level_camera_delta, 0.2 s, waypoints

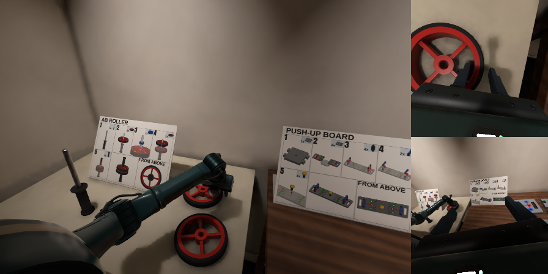R 387 72 -53, 7 22 97, 100 -2 -6, 110. L 59 514 571, 15 90 40, 94 -1 -34, 42. Base. Head 33 25. Camera 546, 0 42 91, 100 0 0

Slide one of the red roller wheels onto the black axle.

R500500500 L500513500500500500500 B500500500
